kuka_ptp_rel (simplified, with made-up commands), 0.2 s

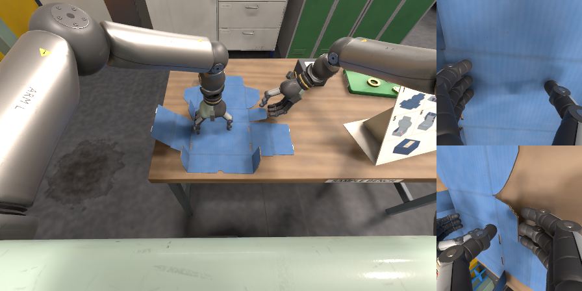R joints 91 38 -117 64 -42 44 -139, 654 -205 49, 1 62 -78, 0 -78 -62, 30, tips 0 -27 145, 23 25 147, 0 21 146, -23 23 146. L joints 98 3 -121 73 -62 15 -109, 579 12 19, 1 0 -100, -2 -100 0, 102, tips 0 60 145, 23 -58 146, 0 -59 146, -23 -60 146. Torso joints 697. Base. Head -1 58. Camera 121 -3 610, 53 0 -85, -1 -100 0

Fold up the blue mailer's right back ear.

R: PTP_REL {A1 -1.58, A2 -0.88, A3 0.19, A4 -0.80, A5 1.14, A6 -0.62, A7 0.18}
R: GRIP(34.1)
R: SET_middle({middle_x 0.0, middle_y 1.1, middle_z 0.4})
L: GRIP(98.3)
